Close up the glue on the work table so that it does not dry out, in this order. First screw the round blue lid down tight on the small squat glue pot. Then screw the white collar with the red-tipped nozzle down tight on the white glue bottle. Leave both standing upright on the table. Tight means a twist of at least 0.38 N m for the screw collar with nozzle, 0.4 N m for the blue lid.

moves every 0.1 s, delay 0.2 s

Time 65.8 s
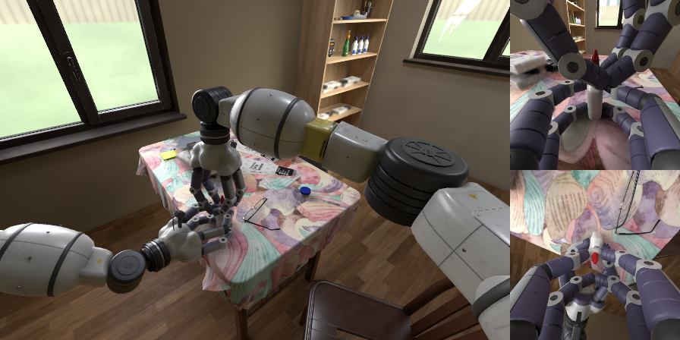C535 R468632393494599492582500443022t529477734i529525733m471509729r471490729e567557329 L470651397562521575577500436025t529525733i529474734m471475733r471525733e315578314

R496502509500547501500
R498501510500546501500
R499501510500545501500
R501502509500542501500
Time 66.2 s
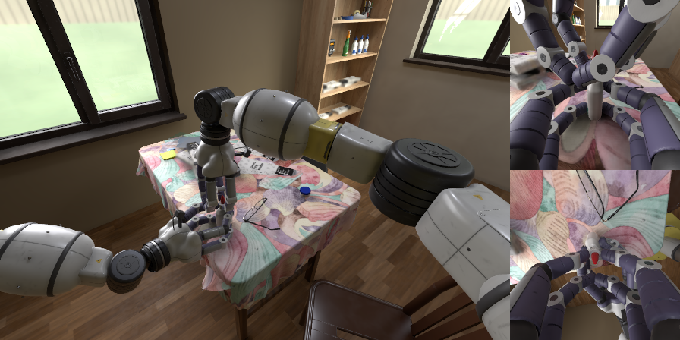C535 R465632396490599498526500403022t529477734i529525734m471509729r471490729e569558330 L470651397562521575577500436025t529525733i529474734m471475733r471525733e316578314

R502501508500536500500
R502501507500529500500
R502501505500521500500
R502501503500511501500
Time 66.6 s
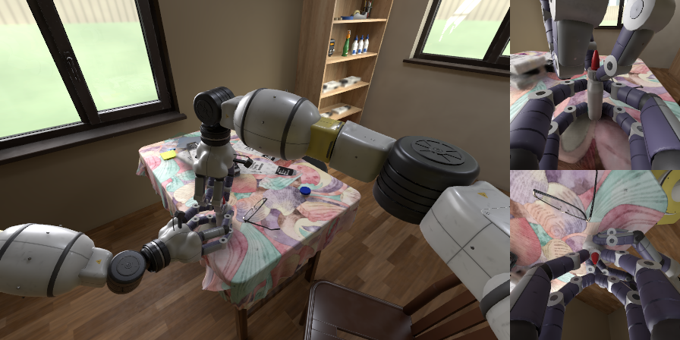C535 R465632400490599503471500404022t529477734i529525733m471509729r471490729e570557330 L470651397562521575577500436025t529525733i529474734m471475733r471525733e316578314

hold
hold
R501501501501502500500
R502501501501505500500
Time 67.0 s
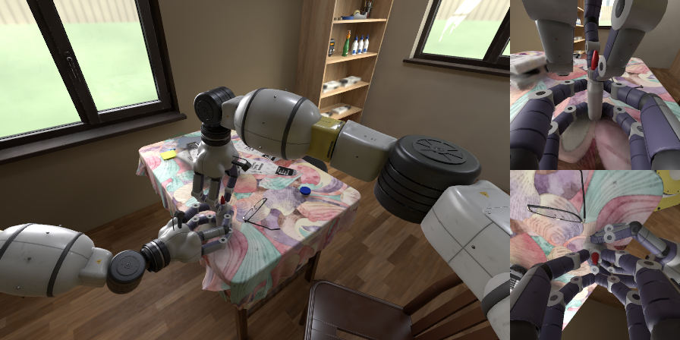C535 R465632401490599504461500408022t529477734i529525734m471509729r471490729e570557330 L470651397562521575577500436025t529525733i529474734m471475733r471525733e315578314

R502501502500508500500
R502501503500511500500
R502501503500512500500
R502501502500512500500
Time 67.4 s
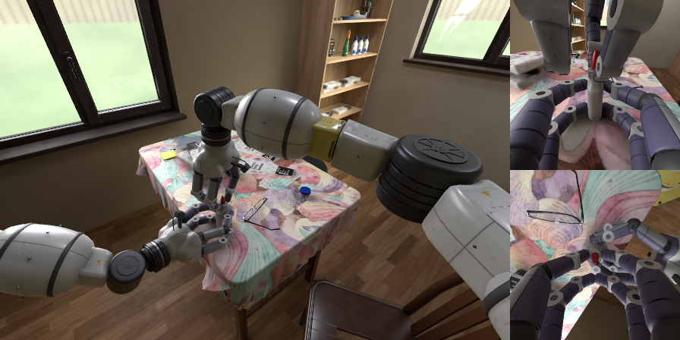C535 R466632401490599505452500412022t529477734i529525734m471509729r471490729e571556330 L470651397562521575577500436025t529525733i529474734m471475733r471525733e315578314

R502501502500512500500
R502501502500512500500
R502501502500512500500
R502501502500512500500
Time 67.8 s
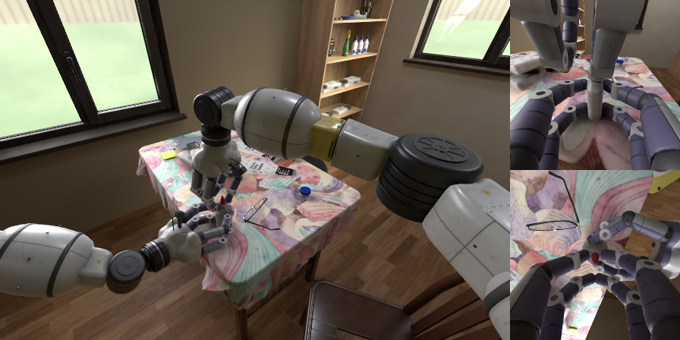C535 R467632402492599507435500424022t529477734i529525733m471509729r471490729e571556330 L470651397563521575577500436025t529525733i529474734m471474733r471525733e315578314

R502501502500512500500
R502501502501513500500 Lm500538482
R503501502501513500500
R503501502500513500500t502528487i499459481
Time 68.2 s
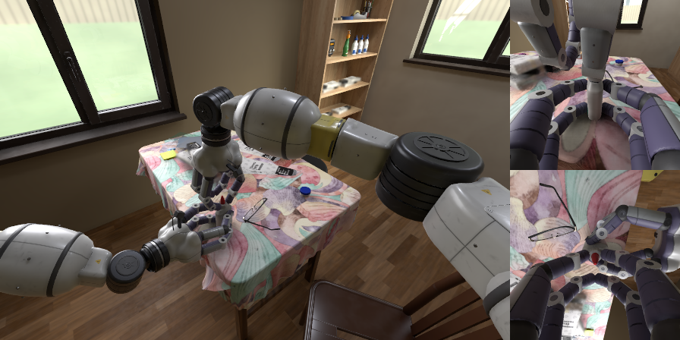C535 R467632403493599508422500437022t528477734i529525733m471509729r471490729e571555330 L470651397563521575577500436025t529525733i529474734m471474733r471525733e315578314

R503502502500513500500i499459481
R502501502500512500500i498460481
R501501502500509500500i498460481
R501501502500507500500i498460481
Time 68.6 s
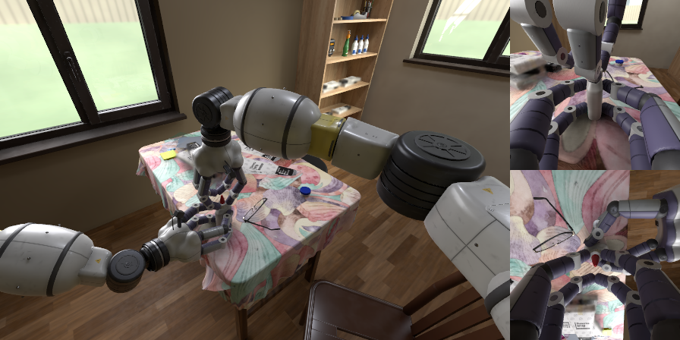C535 R469632403495599509412500452020t529478733i529524733m471509729r471490729e571554330 L470651397563521575577500436025t529524733i529474734m471474733r471525733e315578314

R501501501500505500500i498460481
R501501501501504500500i498460481
R501501502501505500500i498460481
R501501502500505500500i498460481
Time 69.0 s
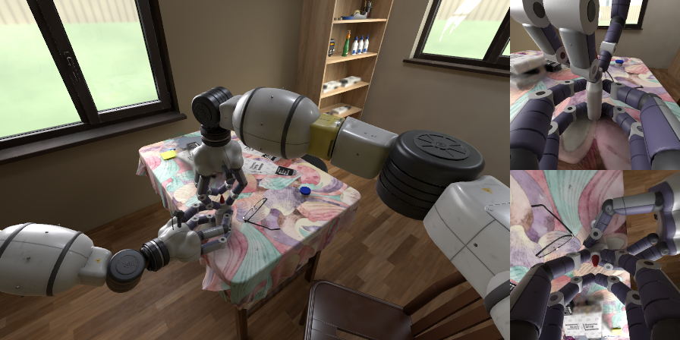C535 R469632403496599509409500459020t529479733i529524733m471509729r471490729e570554330 L470651397563521575577500436025t529524733i529473734m471474733r471524732e315578314

R501501502500504500500i498460481
R501501502501503500500i498461481
R501501502501503500500t500525489i498461482
R501501503501503500500i498461482
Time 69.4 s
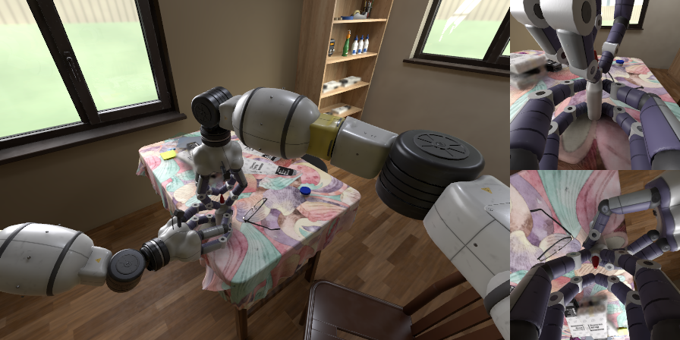C535 R469632403496599510406500465018t530480733i529523733m471509729r471490729e570554330 L470651397562521575577499436025t529524733i529473734m471474733r471525732e315578314

R501501503500503500500i499461482
R501501502500503500500i499461482
R501501502501504500500i499461482
R501501502501505500500i499461482
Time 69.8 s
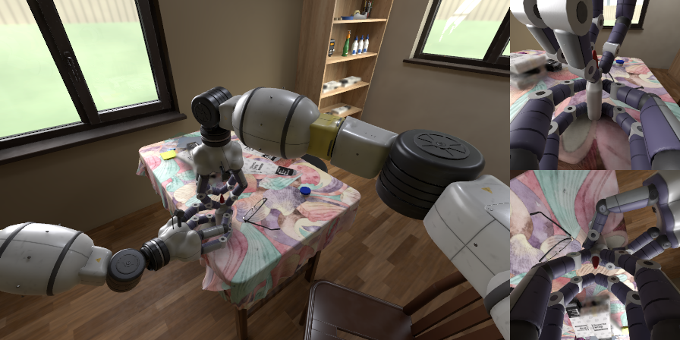C535 R470632404497600509405500469017t530480733i529523733m471509729r471490729e570554330 L470651397562521575577499436025t529524733i529473734m471474733r471524732e315578314

R501501503i499461482
hold
hold
R500500500500500500500
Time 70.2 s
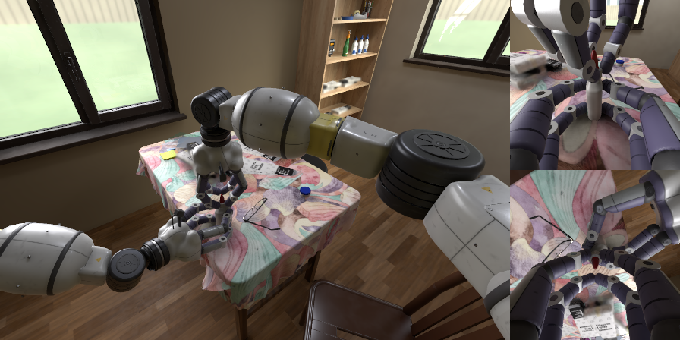C535 R470632404497600509404500473016t530481733i529522733m471509729r471490729e570554330 L470651397562522575577499436025t529524733i529473734m471474733r471525732e315578314

hold
hold
Rt499525488i499463482m500473486r500527486 Lt500476489i500541480r500465484
hold
Rt499514494i500478490m500482492r500518492
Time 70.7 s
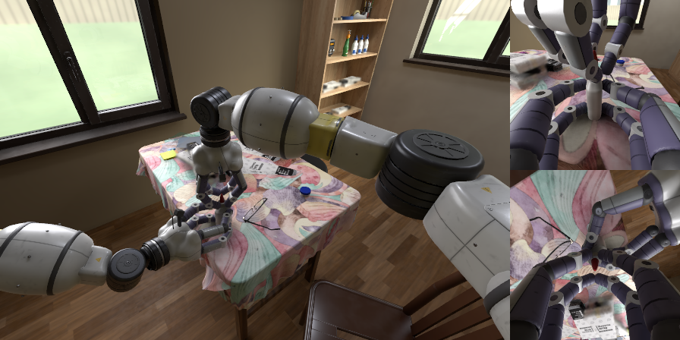C535 R470632403497600509404500474011t531483732i529519732m471509728r471490729e570554330 L470651397562522575577499437025t529524733i529473734m471474733r471525732e315578314

Rt500492503i500504502m500500499r500501500
Rt499477505i500521504m500517503r500484503
Rt499469506i500527505m500522504r500479504
Rt499472504i500526504m500520504r500480504
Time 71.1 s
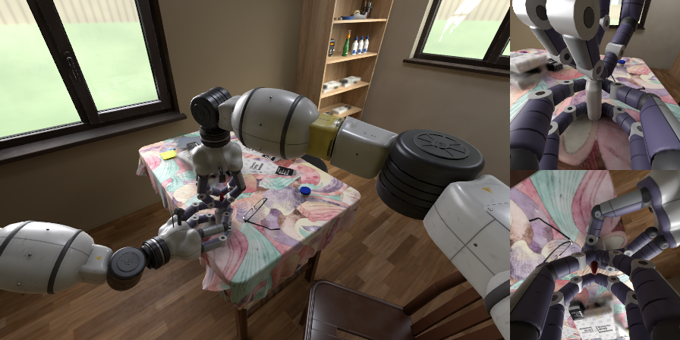C535 R470633402497600509404499474000t531489729i529512730m471511729r471489730e570554330 L470651398562522575578498437025t530523733i529472735m471474733r471524732e315577314

Rt500492501i500514502m500511503
R499500500501498500500t500503500i500501501
R499500501501492500500t500507500i500495500r500498501
R498501501501486500500r500499501
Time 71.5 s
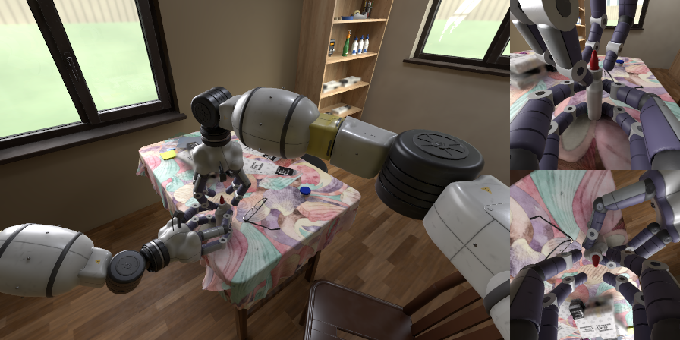C535 R470633403497600509404500473054t530459735i529539735m471531733r471468734e570554330 L470651396562521575577500436025t529524733i529473734m471474733r471525732e315578314

R496501500500480500500
R495500498500476500500t500501500i500498500r500501500
R495499498500473500500
R496500497501474500500
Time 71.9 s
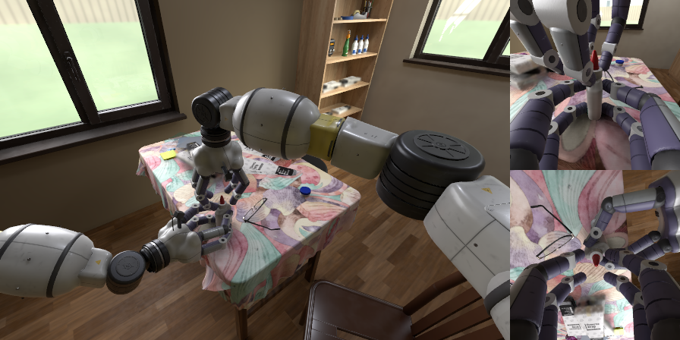C535 R469633404495599509410500456042t530466735i529534735m471533734r471466735e570554330 L470651396562521575577500436025t529524733i529473734m471474733r471525732e315578314

R496501497500474500500
R497501497500477500500
R497500497500483500500
R499500498500489500500
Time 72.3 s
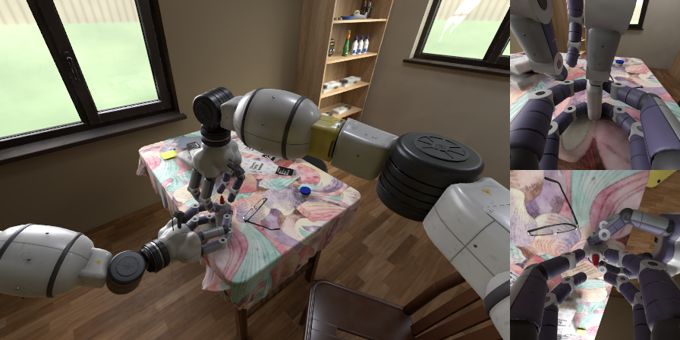C535 R467633402492599506439500421041t530467734i529533735m471533734r471467735e570556330 L470651397562521575577500436025t529524733i529473734m471474733r471525732e315578314

R499500499500495500500
hold
hold
hold
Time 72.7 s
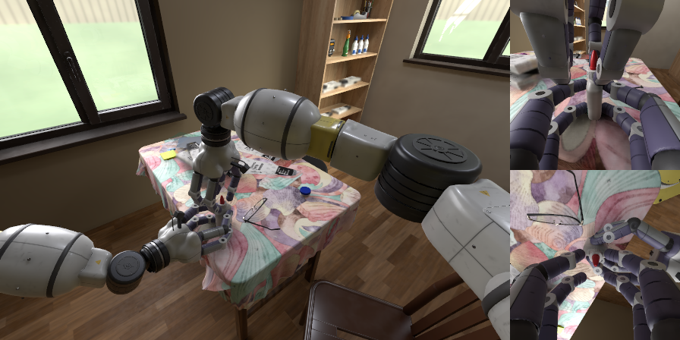C535 R466633401491599505451500413040t530467734i529533735m471533734r471467735e570556330 L470651397562521575577500436025t529524733i529473734m471474733r471525732e315578314

hold
R497502501
R495504502t500505500i500494500m500496501r500505500
R495504502
Rt500505500i500494500m500496500r500505500
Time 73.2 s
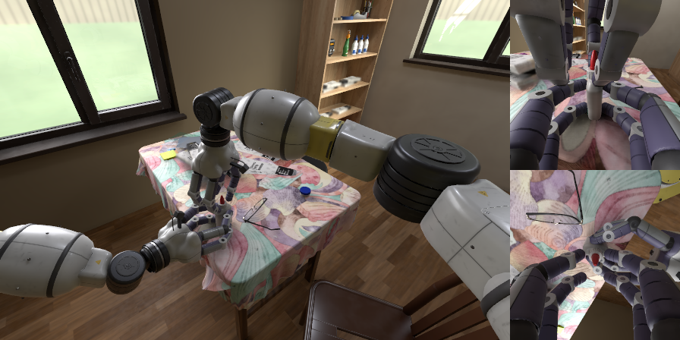C535 R465634402491599505451500413038t530468734i529532735m471532734r471468735e569556330 L470651397562521575577500436025t529524733i529473734m471474733r471525732e315578314

Rt500505500i500499500m500495500r500505500
Rt500505500m500495500r500505500
Rt499500500m500495500r500505500
Rt500499500m500495500r500505500
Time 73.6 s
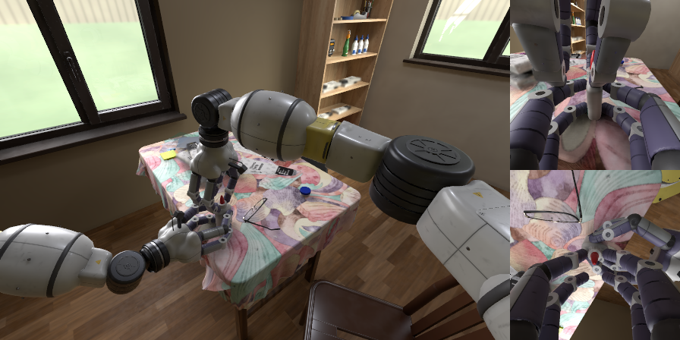C535 R464634402491599505451500413029t530474735i529529735m471527735r471475735e568557329 L470651397562521575577500436025t529524733i529473734m471474733r471525732e315578314

Rm500495500r500505500
Rm500495500r500505500
Rm500495500r500505500
Rm500495500r500505500 Li500541480m500539481r500466485
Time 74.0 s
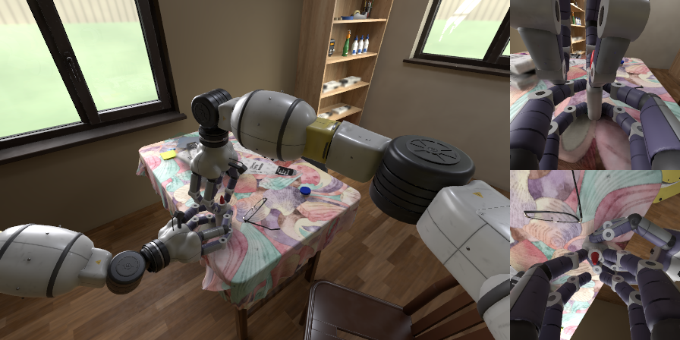C535 R464634402491599505451500413030t530473735i529529735m471521735r471480735e568557329 L470651397562521575577500436025t529524733i529473734m471474733r471525732e315578314

Rm500495500r500505500
Rm500495500r500505500
Rm500494500r500505500
Rm500494500r500505500
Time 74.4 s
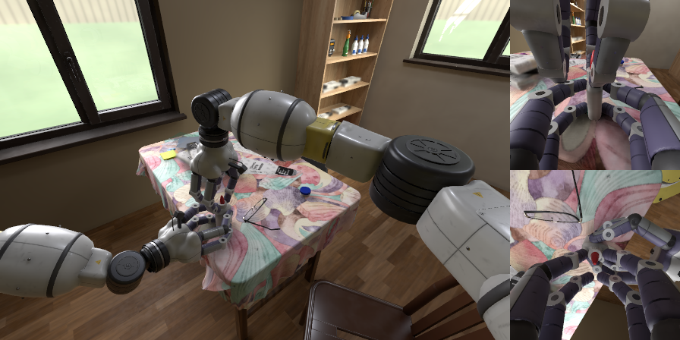C535 R464634402491599505451500413030t530473735i529529735m471516735r471486735e568557329 L470651397562521575577500436025t529524733i529473734m471474733r471525733e315578314

Rt500505498i500491497m500493497r500507497
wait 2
Rt500505498i500491497
Rm500494497r500506497
Rt500505499
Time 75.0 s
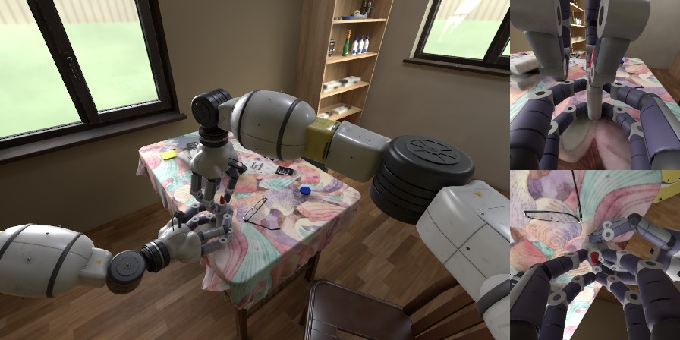C535 R464634402491599505451500413028t530475734i529528734m471511734r471490734e568557329 L470651397562521575577500436025t529524733i529473734m471474733r471525733e315578314

hold
Rt500503499i500494498m500500499r500500499
Rt500498499i500498499m500510500r500489500
Rt500496500i500502500m500517501r500482501
Rt500496500m500516501r500483501
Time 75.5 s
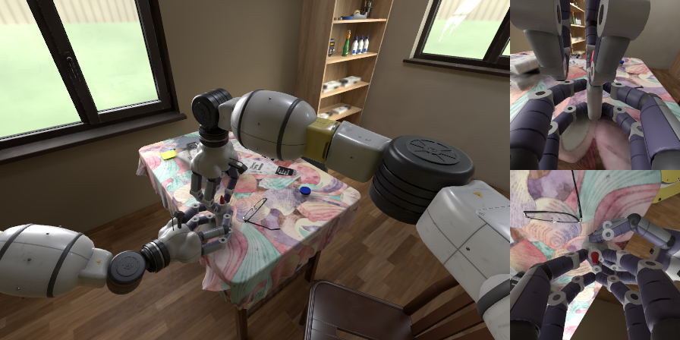C535 R464634402491599505451500413028t530475734i529528734m471512734r471490734e568557329 L470651397562520576577500436025t529524733i529473734m471474733r471525733e315578314

Ri500502501
hold
R501499499m500503500
R501497499
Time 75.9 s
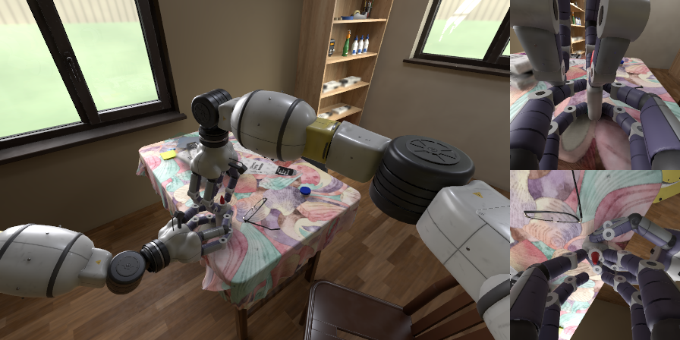C535 R464634402491599505451500413034t530471734i529530734m471528734r471472734e568557329 L470651396562521575577500436025t529524733i529474734m471474733r471525733e315578314

R501497499m500502501
hold
Rm500499500
Rt500504501i500494500m500494500r500504501
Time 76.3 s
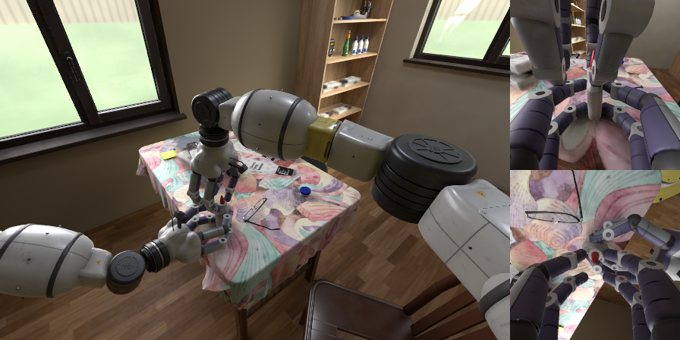C535 R465633402491599506451500413035t530470734i529530735m471531735r471471734e569556330 L470651397562521575577500436025t529524733i529474734m471474733r471525733e315578314

hold
Rt500505500i500494500m500495500r500505500
Rt500506500i500500499m500494500r500506500
Rt500501499i500500499r500506499
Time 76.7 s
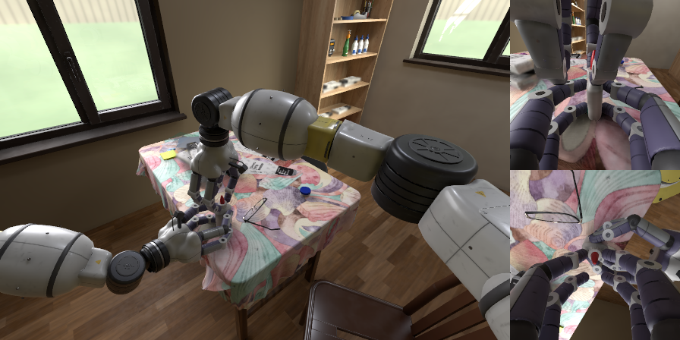C535 R465633402491599505451500413027t530474735i529526735m471525735r471474735e569556330 L470651397562521575577500436025t529524733i529474734m471474733r471525733e315578314

Rm500495500r500506500
Rm500494500r500506500
Ri500499500m500494500r500505500
Rm500494500r500506500
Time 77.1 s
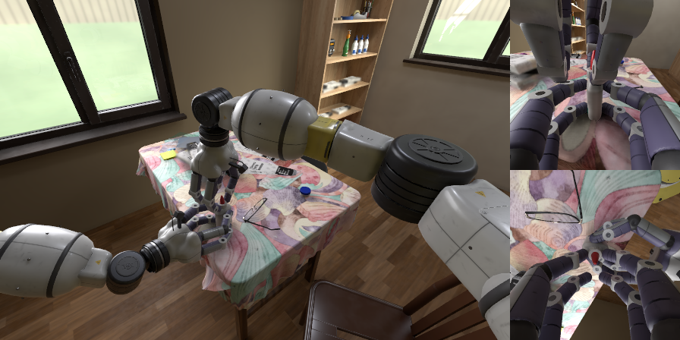C535 R465633402491599505451500413028t530474735i529528735m471519735r471481735e569556330 L470651396562521575577500436025t529524733i529474734m471474733r471525733e315578314

Rm500494500r500506500
Rm500494500r500505500
Rt500504499i500492498m500493497r500506497
Rt500516494i500477491m500479489r500521489
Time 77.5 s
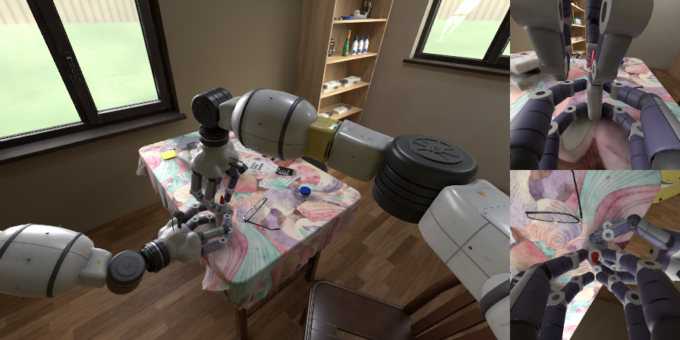C535 R465633402491599505451500413028t530474734i529528735m471512735r471488735e569556330 L470651397562521575577500436025t529524733i529474734m471474733r471525733e315578314

Rt500526489i500463483m500466480r500534480
Rt500529487i500458480m500462478r500538478
Ri500458480r500538478
hold
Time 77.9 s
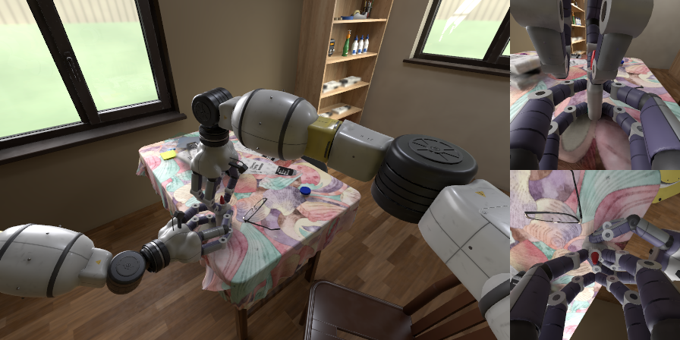C535 R465633402491599505451500413023t530476734i529525734m471509733r471490733e569556330 L470651397562520576577500436025t529524733i529474734m471475733r471525733e315578314

hold
Rt500515494i500479492m500480491r500520491
Rt500501500i500499500m500499500r500501500
Rt500498500i500502500m500502500r500498500
Rt500496500i500504500m500504500r500496500
Rt500490500i500510500m500515500r500485500
Rt500490500i500511500m500518501r500482501
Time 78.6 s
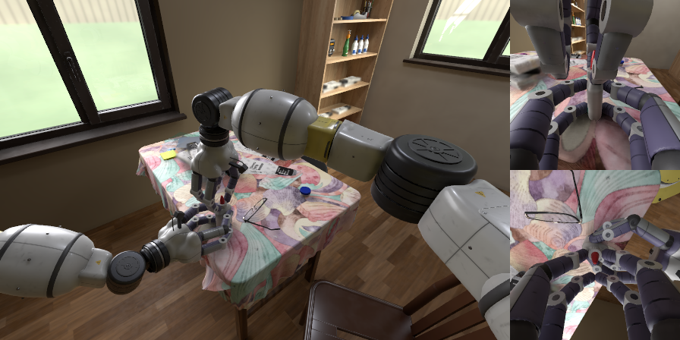C535 R465633402491599505451500413029t530473734i529528734m471512734r471488733e569556330 L470651397562521575577500436025t529524733i529474734m471475733r471525733e315578314

Rt500496500i500505500m500516501r500485501
Rt500502500i500497500r500492501
R500500499500495500500m500504500
R499499497500486500500r500498500
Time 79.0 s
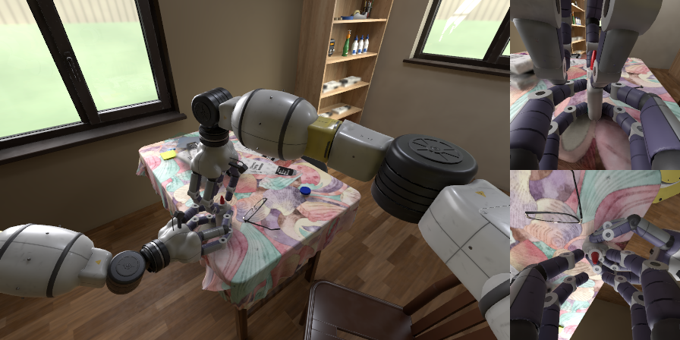C535 R465633402491599505451500413043t530466734i529535734m471530735r471470734e569556330 L470651396562521575577500436025t529524733i529474734m471475733r471525733e315578314

R498498495500476500500
R498499493500467500500
R499500491500462500500
R500501491500460500500
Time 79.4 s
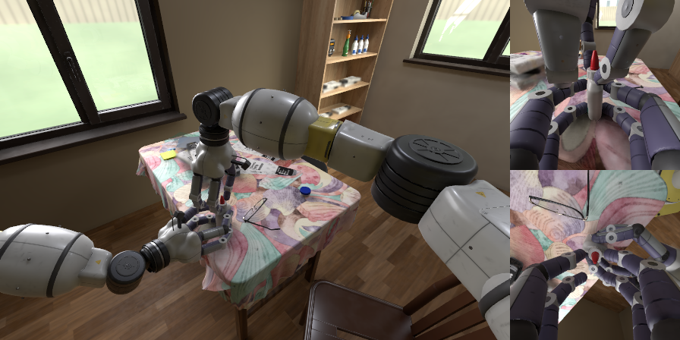C535 R464632400490599502483500401038t530468734i529532734m471532734r471468735e569557330 L470651397562521575577500436025t529524733i529474734m471475733r471525733e315578314

R502500491500460500500
R503500491500460500500
R504500492500460500500
R505500493500461499500
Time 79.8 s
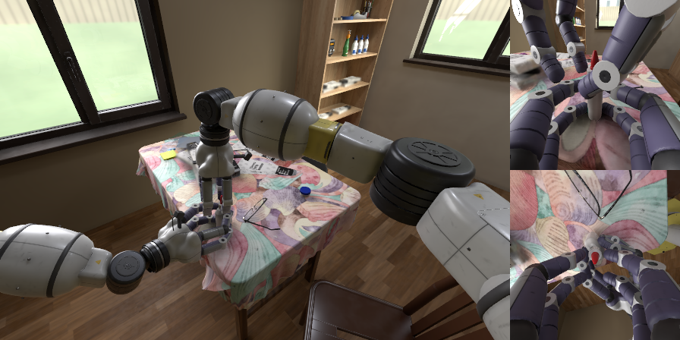C535 R465633395490599496542501409038t530468734i529532734m471532734r471468734e569558330 L470651397562521575577500436025t529524733i529474734m471475733r471525733e315578314

R505500494500463499500
R505500495500467499500
R505500496499473500500
R504500498500479500500
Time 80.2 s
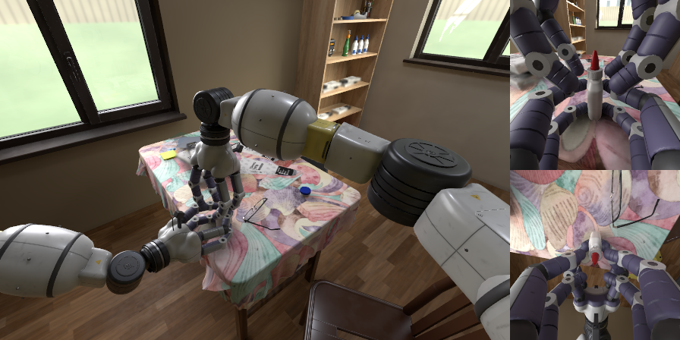C535 R467633393493599492581501441038t530468734i529532734m471532734r471468734e567558329 L470651397562521575577500436025t529524733i529474734m471475733r471525733e315578314

R503500499500487500500
R501500499500495499500
hold
hold
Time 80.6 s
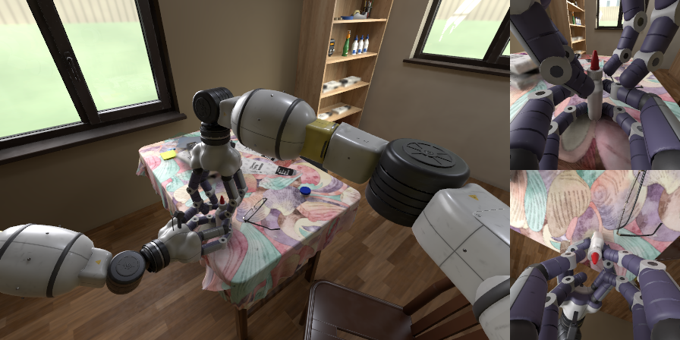C535 R468633392496599490594501465038t530468734i529532734m471532734r471468734e566558329 L470651397562521575577500436025t529524733i529474734m471475733r471525733e315578314

R501500500500500500500
hold
R500500500
hold
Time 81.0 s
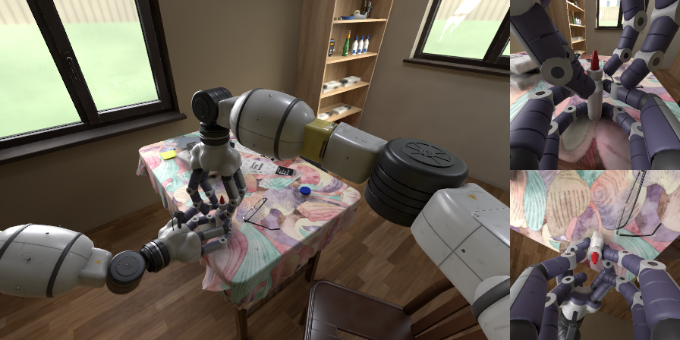C535 R469633392496599490594500465038t530468734i529532734m471532734r471468734e566558329 L470651397562521575577500436025t529524733i529474734m471475733r471525733e315578314

hold
R500501501
R500503501t500505500i500496500m500495500r500505500
hold
Rt500505500i500496500m500495500r500505500
Rt500505500i500496500m500495500r500505500
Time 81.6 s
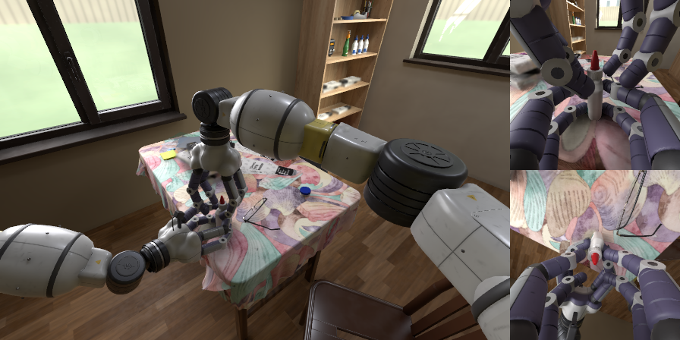C535 R468633392496599490594500465034t530471734i529530734m471530734r471470735e566558329 L470651397562521575577500436025t529524733i529474734m471475733r471525733e315578314

Rt500505500i500496500m500495500r500505500
Rt500501500i500501500m500495500r500505500
Rt500499500i500501500m500495500r500505500
Rm500495500r500505500
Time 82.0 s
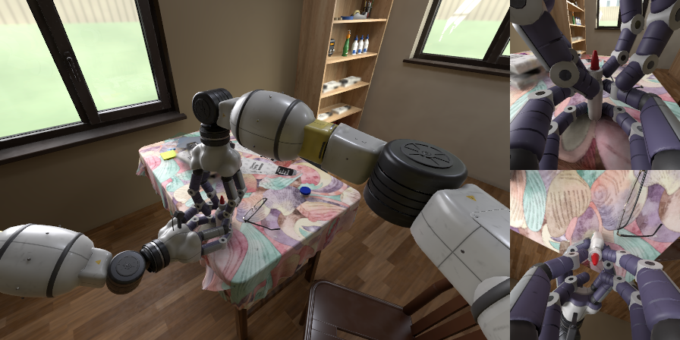C535 R468633392496599490594500465027t530475735i529527735m471524734r471476735e566558329 L470651397562521575577500436025t529524733i529474734m471475733r471525733e315578314

Rm500495500r500505500
Rm500495500r500505500
Rm500495500r500505500
Rm500495500r500505500
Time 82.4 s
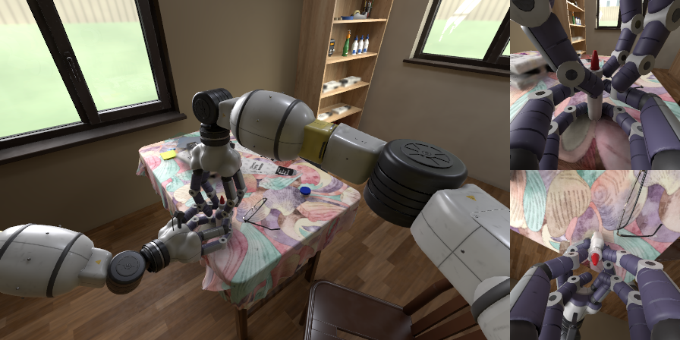C535 R468633392496599490594500465029t530474735i529528735m471518735r471482735e566558329 L470651397562521575577500436025t529524733i529474734m471475733r471525733e315578314

Rm500495500r500505500
Rm500495500r500505500
Rt500511496i500484495m500486494r500514494
Rt500523491i500469487m500472485r500528485 Li501541479r501466485
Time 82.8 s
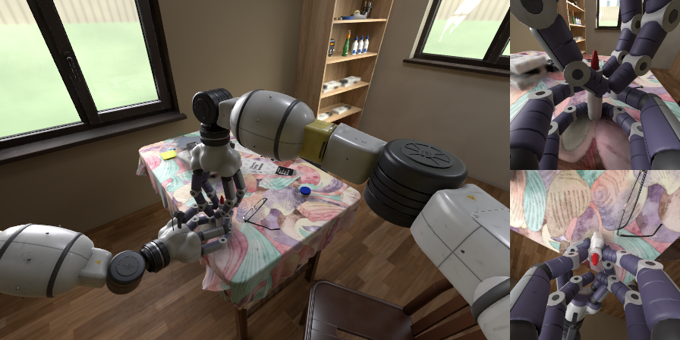C535 R468633392496599490594500465029t530474735i529528735m471513735r471487735e566558329 L470651397562521575577500436025t529524733i529474734m471475733r471525733e315578314

Rt500530486i500458480m500460476r500540476
Rm500462477
Rm500462478
Ri500459481r500538478
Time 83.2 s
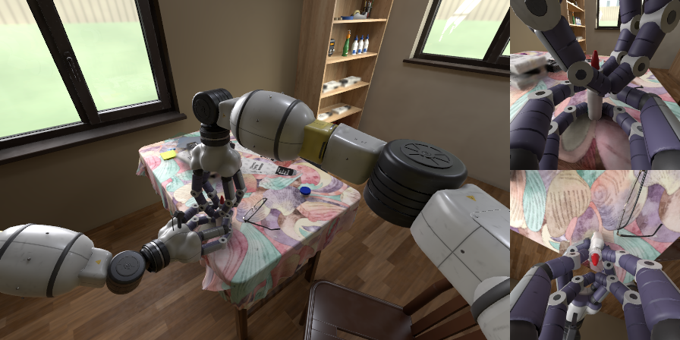C535 R468634392496599490594500465022t530478734i529525734m471509733r471491733e566558329 L470651397562521575577500436025t529525733i529474733m471475733r471525733e315578314

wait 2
R499499500500503500500
R498499500500506500500
R498499501500508500500
R498499501501510500500
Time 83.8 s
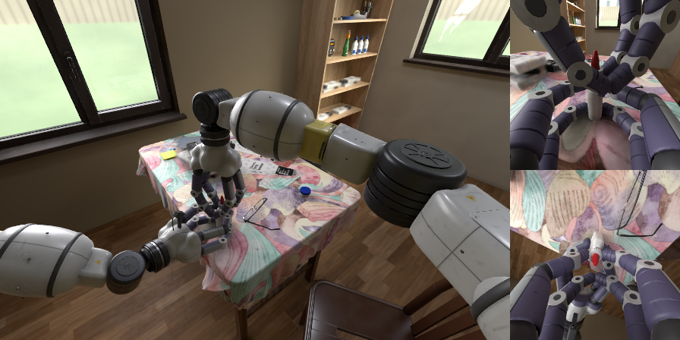C535 R468634392496599490593500464022t530478734i529525734m471509733r471491733e565558329 L470651397562521575577500436025t529525733i529474733m471475733r471525733e315578314

R498500501501511500500
R498499501500512500500
R498499502500512501500
R498499502500511501500
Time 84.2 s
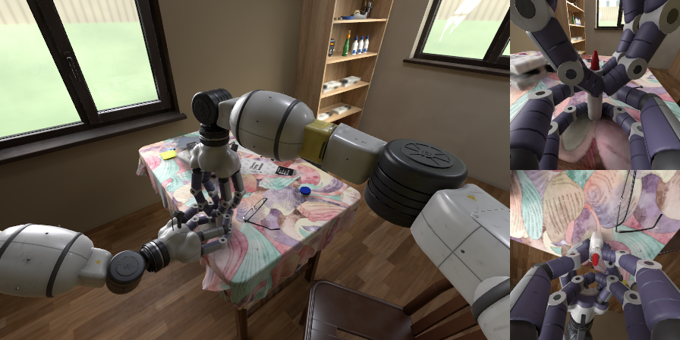C535 R467634392495599491587500451022t529478734i529525734m471509733r471491733e566558329 L470651396563521575577500436025t529525733i529474733m471475733r471525733e315578314

R499500501500509500500
R499499501500506500500
R499499501500505500500
R499499500500505500500
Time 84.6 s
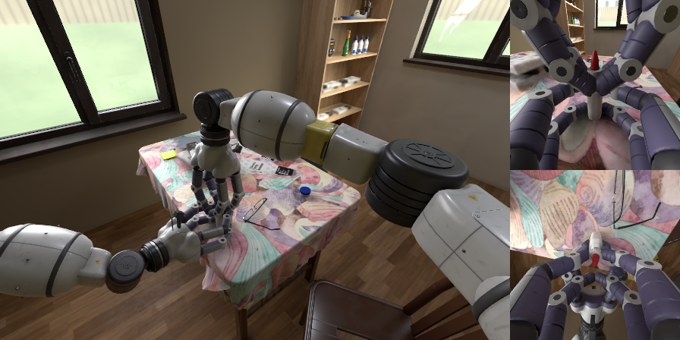C535 R467634393493599491579500438022t528478734i529525734m471509733r471491733e566558329 L470651396563521575576500435025t529524733i529474733m471475733r471525733e315578313

R499500500501505500500
R499500500501505500500
R500500500500500500500 L500500500500500500500
hold
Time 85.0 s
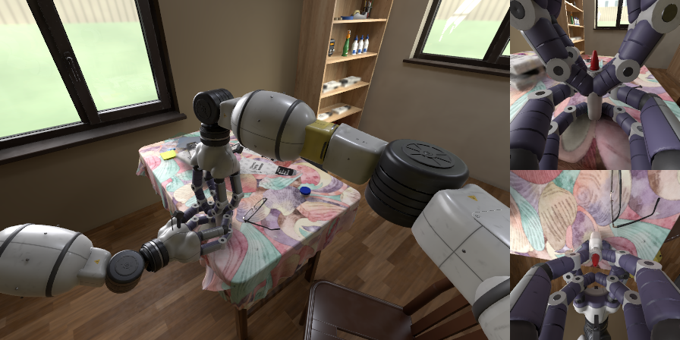C535 R466634393493599492576500434022t528478734i529525734m471509733r471491733e567558329 L470651396563521575576500435025t529524733i529474733m471475733r471525733e315578313

Ri499459481
Ri499459481
Ri499459481
Rt501524490i499464484m500467482r500533482
